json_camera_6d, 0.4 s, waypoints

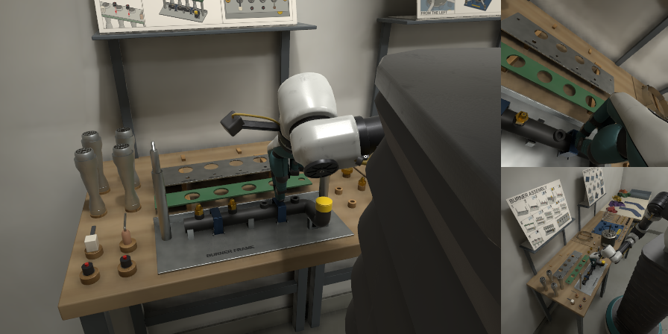R 54 48 666, 2 90 44, -9 -44 89, 0, tips 14 42 124, 17 51 126, 7 45 63, -10 43 56, -22 42 51. Base. Camera 393, -2 -90 -44
{"arm": {"position": [0.054, 0.048, 0.666], "rotation": [-0.995, 0.055, -0.077, -0.094, -0.437, 0.895], "gripper": 0.000, "thumb": [0.014, 0.042, 0.124], "index": [0.017, 0.051, 0.126], "middle": [0.007, 0.045, 0.063], "ring": [-0.010, 0.043, 0.056], "little": [-0.022, 0.042, 0.051]}, "base": [0.000, 0.000, 0.000]}

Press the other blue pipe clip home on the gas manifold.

{"arm": {"position": [0.054, 0.053, 0.667], "rotation": [-0.995, 0.056, -0.077, -0.094, -0.436, 0.895], "gripper": 0.000, "thumb": [0.017, 0.056, 0.119], "index": [0.019, 0.038, 0.120], "middle": [0.007, 0.045, 0.063], "ring": [-0.011, 0.043, 0.056], "little": [-0.021, 0.042, 0.051]}, "base": [0.000, 0.000, 0.000]}
